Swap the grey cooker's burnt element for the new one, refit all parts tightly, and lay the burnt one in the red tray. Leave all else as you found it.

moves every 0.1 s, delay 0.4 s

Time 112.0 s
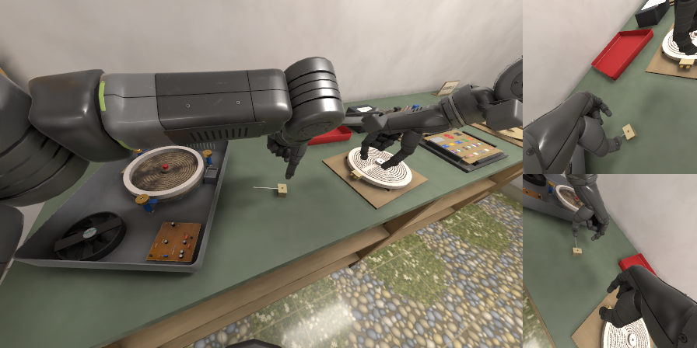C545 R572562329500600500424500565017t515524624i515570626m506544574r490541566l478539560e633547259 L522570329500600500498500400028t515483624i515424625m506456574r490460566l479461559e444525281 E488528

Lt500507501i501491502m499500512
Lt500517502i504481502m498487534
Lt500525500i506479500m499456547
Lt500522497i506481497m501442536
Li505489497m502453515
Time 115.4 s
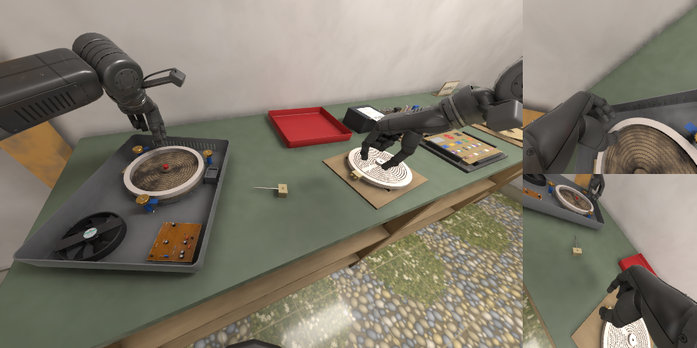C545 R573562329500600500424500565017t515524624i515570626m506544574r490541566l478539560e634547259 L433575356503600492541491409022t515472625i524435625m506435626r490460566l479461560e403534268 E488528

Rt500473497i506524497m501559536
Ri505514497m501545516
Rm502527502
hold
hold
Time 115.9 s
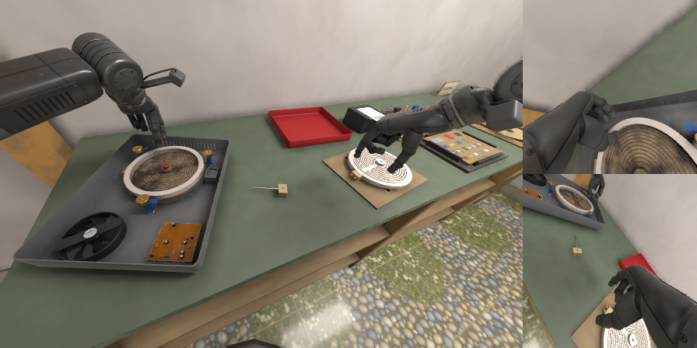C545 R573562329500600500424500565043t515510626i517587627m505548599r490541566l478539560e634547259 L433575356503600492541491409022t515472625i524435625m506435626r490460566l479461560e403534268 E488528

L500506499
L500513500
L499518500
L499516499
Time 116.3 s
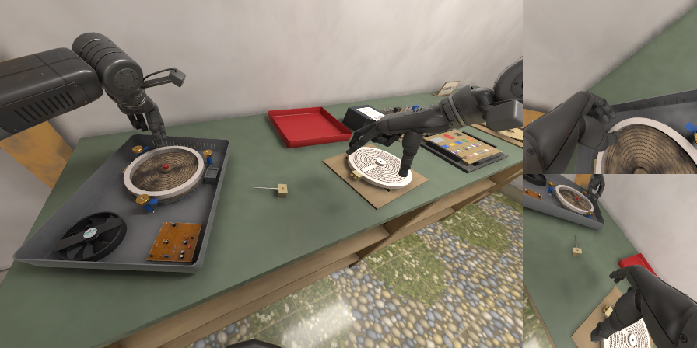C545 R573562329500600500424500565096t515488623i523606624m506605625r490541566l478539560e634547259 L433575356503600492541491409022t515472625i524435625m506435626r490460566l479461560e403534268 E488528

L499510499
hold
hold
hold
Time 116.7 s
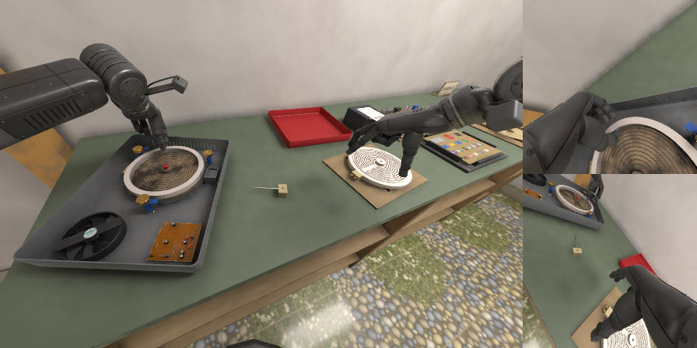C545 R573562329500600500424500565096t515488623i524606624m507606625r490541566l478539560e634547259 L433579356503600492541491409022t515472625i524435625m506435626r490460566l479461560e402536268 E488528

Lt500494500i500505500m500506500
hold
Lt500494500i500506500m500506500
Lt500495500i500506500m500506500
Lt500495500i500506500m500506500
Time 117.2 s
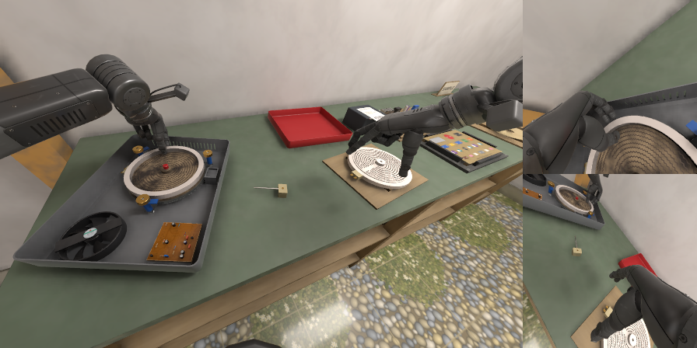C545 R573562329500600500424500565096t515488623i524606624m507606625r490541566l478539560e634547259 L433582356503600492541491409022t515472625i524435625m506435626r490460566l479461560e402537268 E488528

Lt500496499i499502499m500502499
Lt501488496i498504498m500504497r500499498l500500498
Lt502480492i498507496m500507495r500500497
L500494498t502479492i498510496m500509495r500500497l501500497
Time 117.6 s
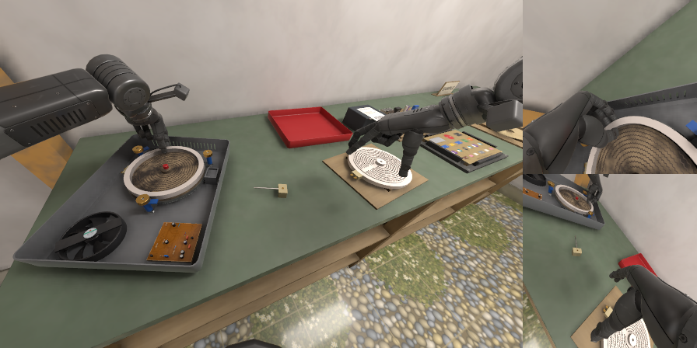C545 R573562329500600500424500565096t515488623i524606624m507606625r490541566l478539560e634547259 L433582356503600492541491409010t515466625i524441626m506441626r490460566l479461560e402537268 E488528

L499484498i498511496m499511495r500500497
L499471499r500500497l501499498
L499460499r500500497l501499498
L500463499r500500497l500500498
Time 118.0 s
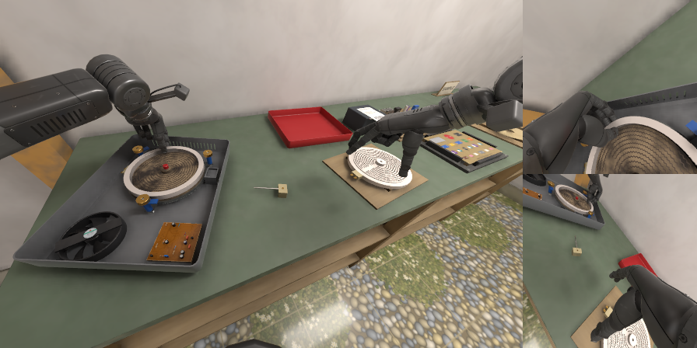C545 R573562329500600500424500565096t515488623i524606624m507606625r490541566l478539560e634547259 L433582356503600492541491409007t515464624i523441625m506442626r490460564l478461558e402537268 E488528

L500479499l500500498
Lr500499497l500500498
L499499499
Ll500499498
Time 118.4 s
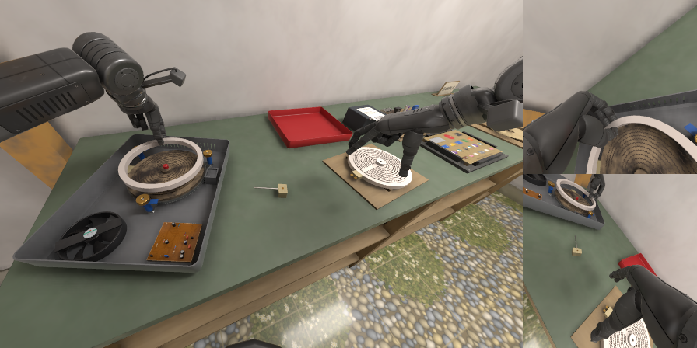C545 R573562329500600500424500565096t515488623i524606624m507606625r490541566l478539560e634547259 L433574356503600492541491409007t515464624i523442625m505443625r490460561l479460556e403533268 E488528

L502498498e503496501
L518499496m500509496r499499499e509495505
L539499495500500499500e517495509
L556500493e527496516
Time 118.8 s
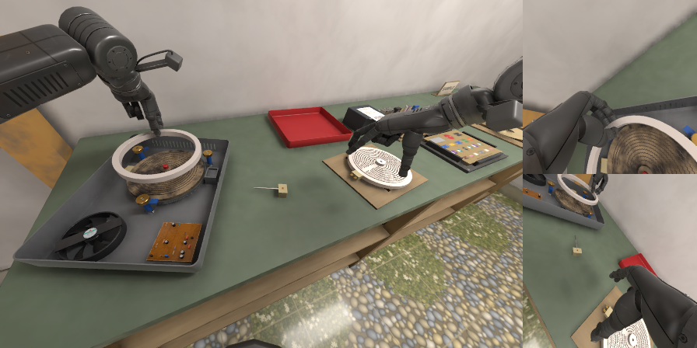C545 R573562329500600500424500565096t515488623i524606624m507606625r490541566l478539560e634547259 L433567356503600492541491409007t515464624i523442625m505443625r490459558l479460553e404531269 E488528

L564499492r500498499l500499499e533495517
L568500491499500499500e538495517
L568499491
L566500491
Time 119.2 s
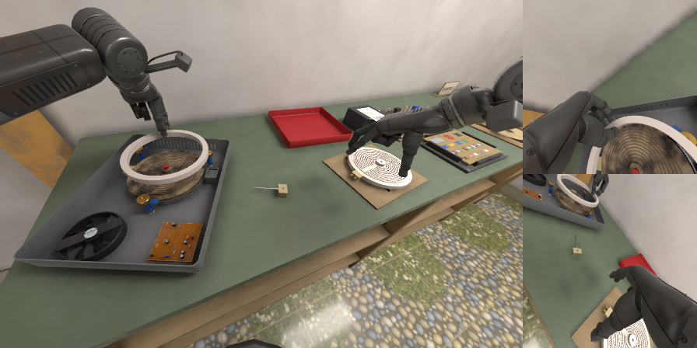C545 R573562329500600500424500565096t515488623i524606624m507606625r490541566l478539560e634547259 L441567356504600492541491409007t515464624i523442625m506443625r490458556l478459551e407530270 E488528

L567499492500500499500
L568501492e552500511
L564504492e551500507
L548515493500500499500e539506506
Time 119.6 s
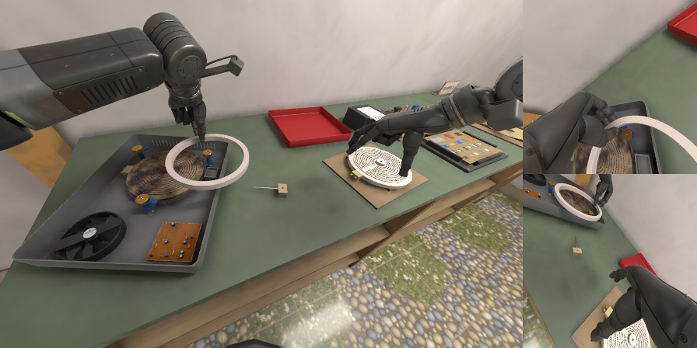C545 R573562329500600500424500565096t515488623i524606624m507606625r490541566l478539560e634547259 L468567353505599491541490409007t515464624i523442625m506443625r490457556l478458551e421527276 E488528

L530527495e523514506
L512537498e508520506
L503540499
L499538499e498527506
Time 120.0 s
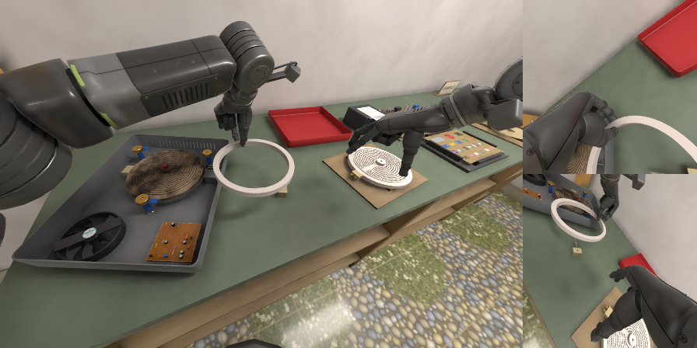C545 R572562329500600500424500565096t515488623i524606624m507606625r490541566l478539560e634547259 L495569350505599491541490409007t515464624i523442625m506443625r490457556l478458551e441527281 E488528

L499535498e497529505
L499521498
L499507499
hold
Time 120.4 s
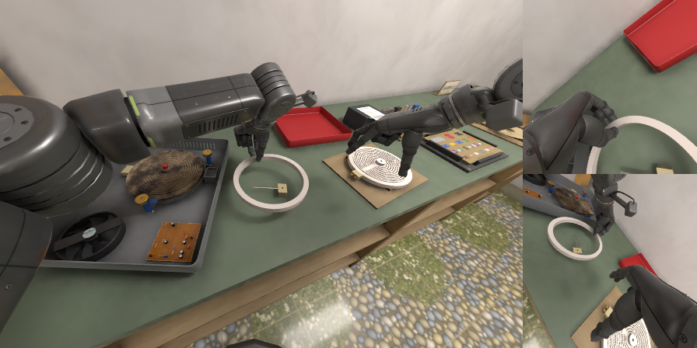C545 R572562329500600500424500565096t515488623i524606624m507606625r490541566l478539560e633546259 L503580349506599491541489409007t515464624i523442625m506443625r490457556l478458551e446533283 E488528

Lt501480492i499510497
hold
Lt500490497i499505499m500505498
Lt501500500i499500500m500501500
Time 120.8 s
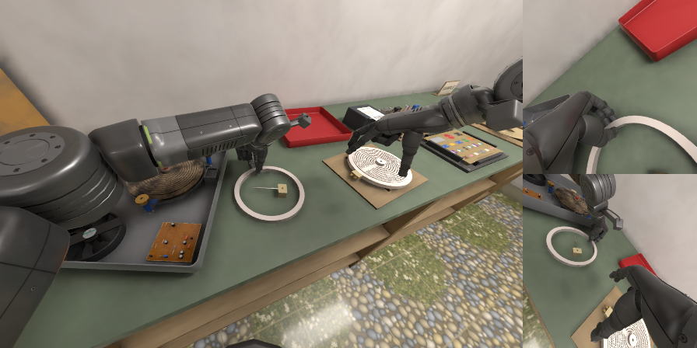C545 R572562329500600500424500565096t515488623i524606624m507606625r490541566l478539560e634546259 L503592349506599491541489409007t515464624i523442625m506443625r490457556l478458551e445541284 E488528

Lt500501500i499499500m500499500
Lt500501500i500498500m500498500
Lt500501499i500497499m500498499
Lt500502500i500497500m500497500
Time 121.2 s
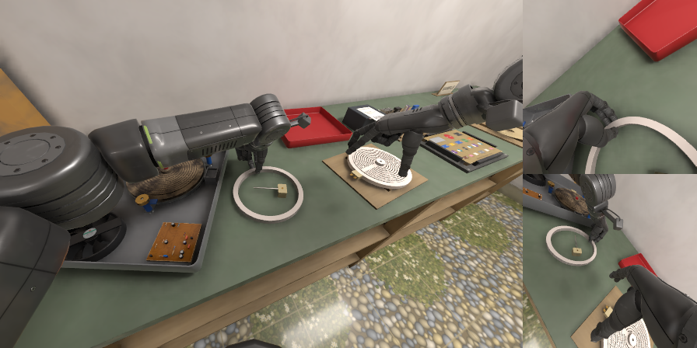C545 R572562329500600500424500565096t515488623i524606624m507606625r490541566l478539560e634547259 L503592349506599491541489409007t515464624i524442626m506443625r490457556l478458551e444541285 E488528

Lt500506500i500493500m500493500r500502504l500502503
Li500495500r500501503l500501503
Lr500502507l501502506
Lr500500504l501501503
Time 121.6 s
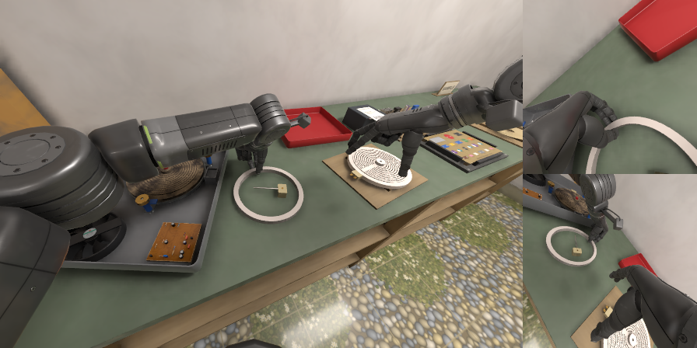C545 R572562329500600500424500565096t515488623i524606624m507606625r490541566l478539560e634547259 L503592349506599491541489409012t515467625i523440626m506441625r490457556l478458551e444541285 E488528

Lr500500504
Lr500500502l500500502
L500490498r500500502
L500473498
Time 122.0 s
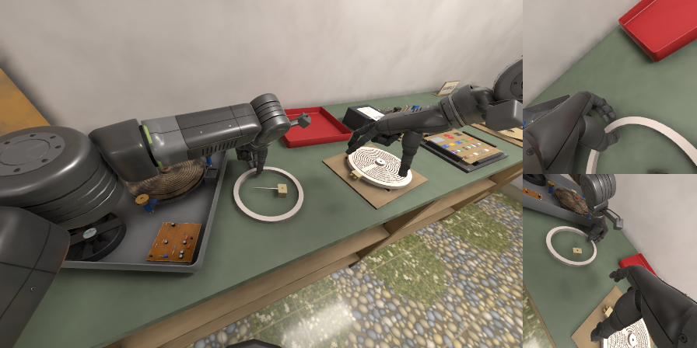C545 R572562329500600500424500565096t515488623i524606624m507606625r490541566l478539560e634547259 L503592349506599491541489409023t515472625i523434625m506434625r490458560l478460554e445541285 E488528

L498457499r500501501l500500502
L496449499r500501501
L485454495501503500500r500501501
L466465491501507501500l501501501e466482492
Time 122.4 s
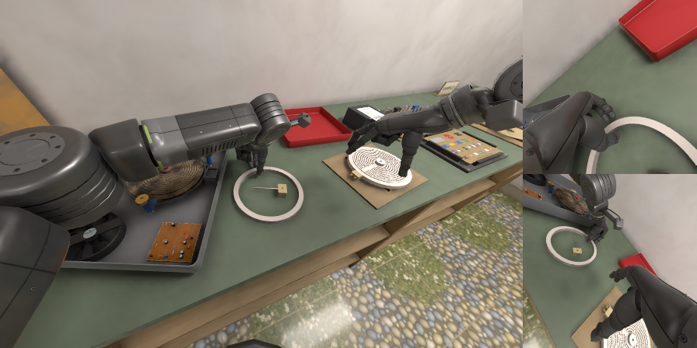C545 R572562329500600500424500565096t515488623i524606624m507606625r490541566l478539560e634547259 L503592349506599491541489409024t515473625i523434625m506434626r490459564l478460557e445540285 E488528

L446479488502511501500r500500501e442489488
L436489486503513501500e432497483
L434495484503514501500e431504478
L435497484503514501500e434509473
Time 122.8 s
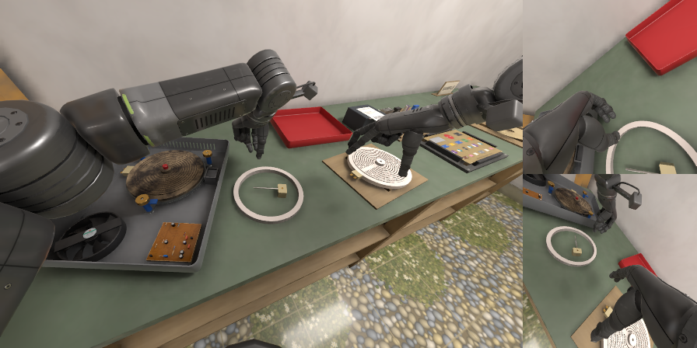C545 R572562329500600500424500565096t515488623i524606624m507606625r490541566l478539560e633547259 L501573349506599491540490409024t515473625i523434625m506434626r490459565l478460559e444532283 E488528

L435499484503513501500e439511469
L434498485503513501500e443513465
L439497485503512501500e452510464
L447498487502511501500
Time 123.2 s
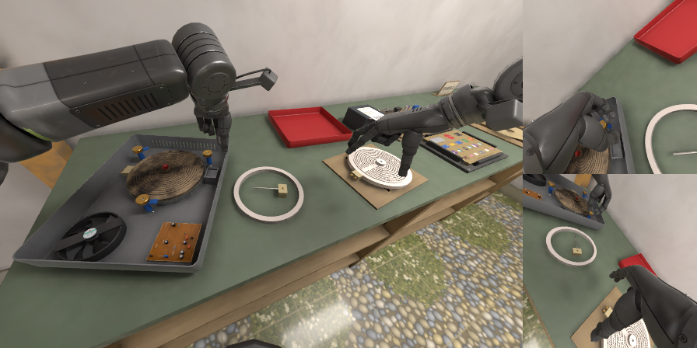C545 R572562329500600500424500565096t515488623i524606624m507606625r490541566l478539560e634547259 L478568344503600495524494403024t515473625i523434625m506434626r490460566l479461560e418530276 E488528

L463498490501508501500
L482500495
hold
hold
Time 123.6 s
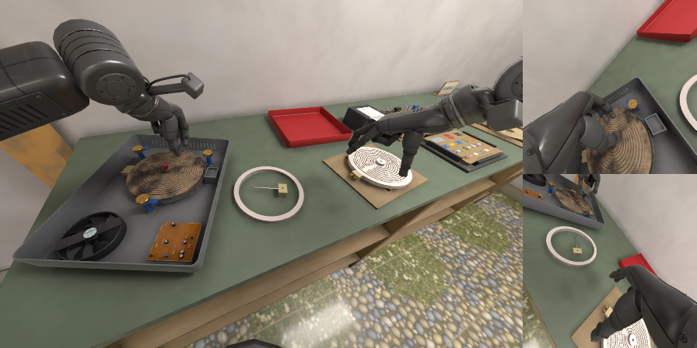C545 R573562329500600500424500565096t515488623i524606624m507606625r490541566l478539560e634547259 L452567338501600499506499400024t515473625i523434625m506434626r490460566l479461560e395534262 E488528

hold
hold
Lt500504501i500494502m500503497
Lt500516502i498481503m499516486
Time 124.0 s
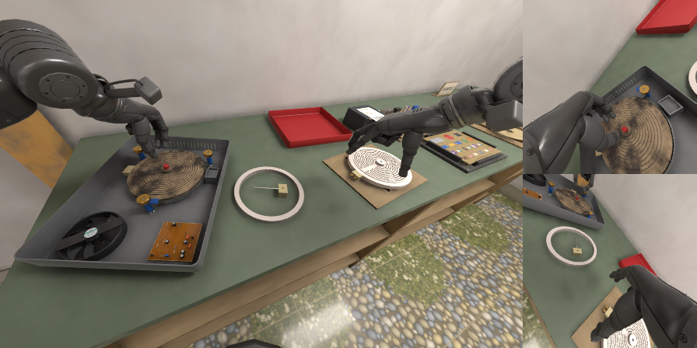C545 R573562329500600500424500565096t515488623i524606624m507606625r490541566l478539560e634547259 L442567336500600500499500400024t515473625i523434625m506434626r490460566l479461560e388537256 E488528

Lt500529500i495469500m499523467
Lt501533498i494469497m501517457
Lt501524497i494480496m501507469
Lt500513497
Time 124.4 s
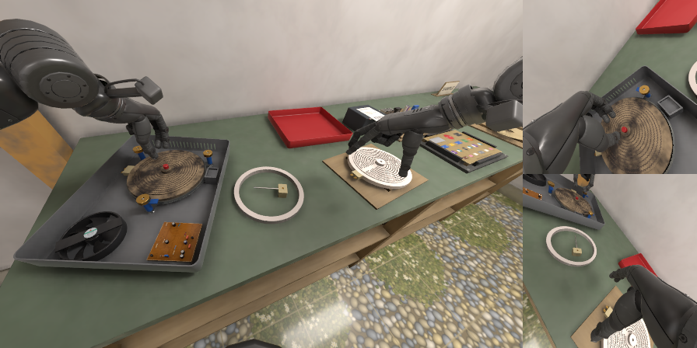C545 R573562329500600500424500565096t515488623i524606624m507606625r490541566l478539560e634547259 L443567336500600499499499400027t515475625i523430627m506436623r490460566l479461560e388536256 E488528

Lm500500495
Lm500499496
hold
hold
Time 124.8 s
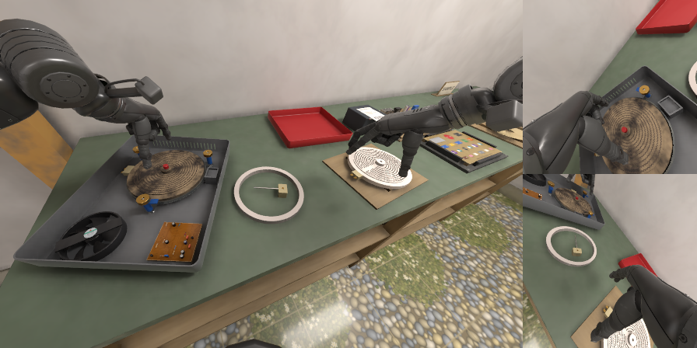C545 R573562329500600500424500565096t515488623i524606624m507606625r490541566l478539560e634547259 L443567336500600499499499400068t515509624i516395624m506457579r490460566l479461560e388536256 E488528

hold
R479500499501501502500t500502501i500497501m500497500 L499516499t500492502i500503501
R458501500502502504500t500504501i500495501m500495500 L499531499t500487502i500508501
R439503500503503506500m500495500 L499529499t500485500i499512501
R432503500504504507500t500507501i500494500m500495500 L499511499t500488496i500509500
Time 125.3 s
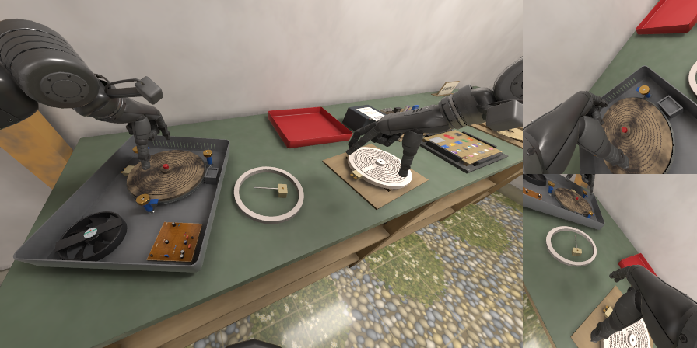C545 R573562329500600500424500565096t515488623i524606624m507606625r490541566l478539560e634547259 L443567336500600499499499400071t515512623i515396624m506457574r490460566l479461560e388536256 E488528

R431503499504504508500i500495500m500495500e481492530 L500499498501500500500t500491491i500505498
R431504499504504508500i500495500m500495500e478491532 Lt501488484i500506490
R431503500504504508500i500495500m500495500 Lt501491486i500510483
R429504500504504508500i500495500m500495500 Lt501489491i501510484
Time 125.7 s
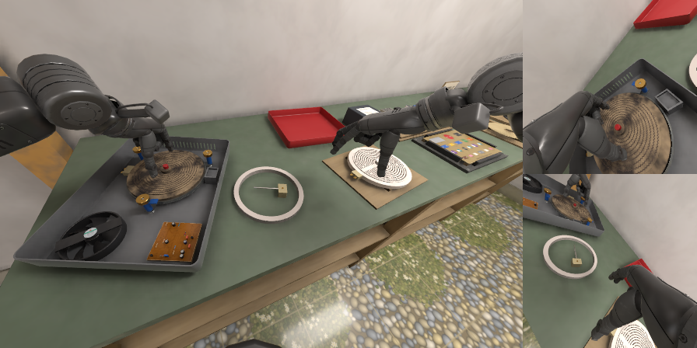C545 R558563330495600502426495567095t515491624i523601625m507601625r490541566l478539560e631546264 L443576336500600499499499400054t515500625i515405627m506457574r490460566l479461560e387541255 E488528

R430504501504504508500i500495500m500495500 Lt501489497i502510491
R430504500505504507500t500500499i500495500m500495500e457496539 Lt501489499i502511497
R431503500505504507500t500503499i500495500m500495500e453496537 Lt501491500i501511500
R430503500504504508500t500504500i500495500m500495500e448498535 L500499499i500505500
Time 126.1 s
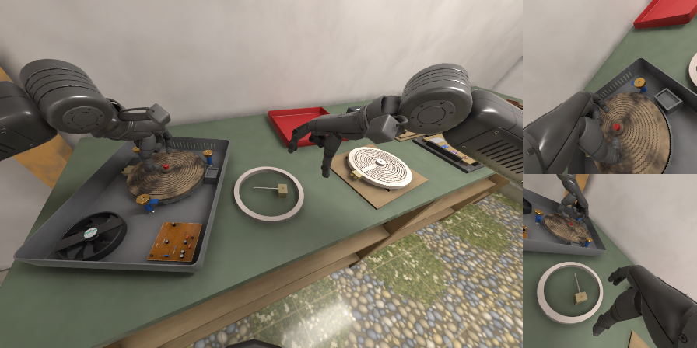C545 R534565330486599507430485570085t515496625i523595625m506596625r490541566l478539560e623543277 L443576336500600500499500400036t516487612i515415620m506457574r490460566l479461560e387541255 E488528

R430505500504504508500t500505500i500495500m500495500 Lt500497500i500505500
R431504501504504508500t500505500i500495500m500495500 Lt499506499l500500499
R432505500504504508500t500505500i500495500m500495500 Lt499503498i501507498m500500498r500500498l500499498
R437506501504504507500t500505500i500495500m500495500e441510518 Lt500499500i500502500m500499500r500501500l500499500
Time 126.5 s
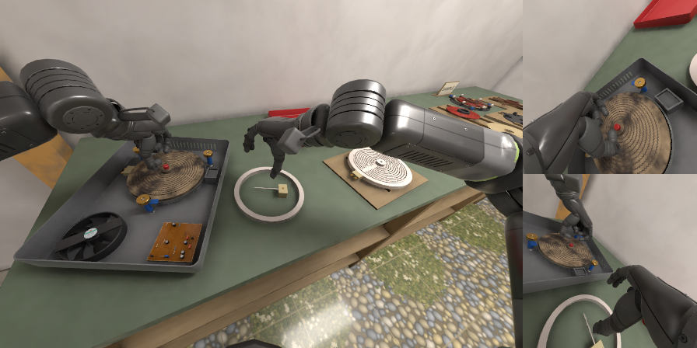C545 R501567330476596514437473573075t515498624i523588625m506589625r490541566l478539560e606541292 L443576336500600500499500400014t517473607i517431608m506457574r490460566l479461560e387541255 E488528

R452514500503504506500t500505500i500495500m500495500e454512511 Lt501497500m500500501r500500501
R470519500502503504500t500505500i500495500m500495500 Lt501499500m500500501r500500501l500500501
R489514501t500505500i500495500m500495500 Lt501497498i501504498m500500499r500499499l500500499
R498506500t500505500i500495500m500495500 Lt500499500i500499500m500499500r499500500l500501500
